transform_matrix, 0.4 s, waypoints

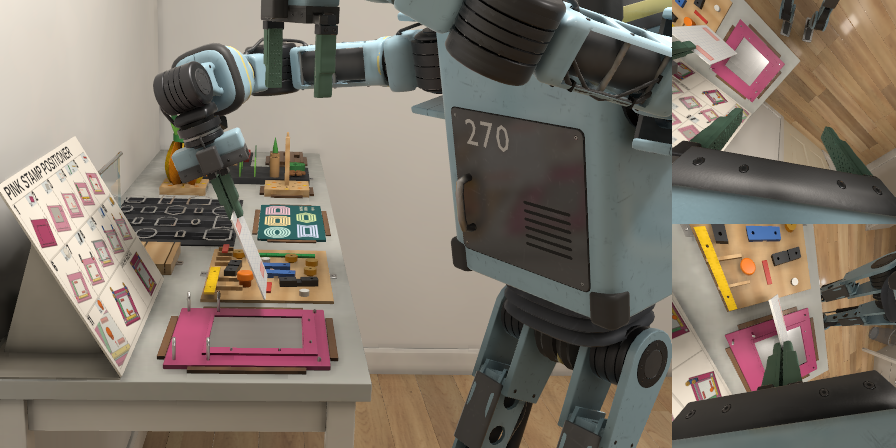R 375 -324 997, -33 19 -92, -80 46 38, 1. L 430 -43 1228, 0 0 -100, 0 100 0, 110. Base. Camera 978 879 1325, -54 -81 -25, -84 55 4
right matrix: -0.500 -0.800 -0.332 0.375 -0.866 0.464 0.186 -0.324 0.005 0.380 -0.925 0.997; gripper: 0.001
left matrix: -1.000 0.001 0.000 0.430 0.001 1.000 0.000 -0.043 0.000 0.000 -1.000 1.228; gripper: 0.110
base: 0.000 0.000 0.000

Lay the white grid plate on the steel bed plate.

right matrix: -0.499 -0.767 -0.403 0.387 -0.867 0.443 0.230 -0.238 0.002 0.464 -0.886 0.979; gripper: 0.000
left matrix: -1.000 -0.001 0.000 0.431 -0.001 1.000 -0.001 -0.043 0.000 -0.001 -1.000 1.228
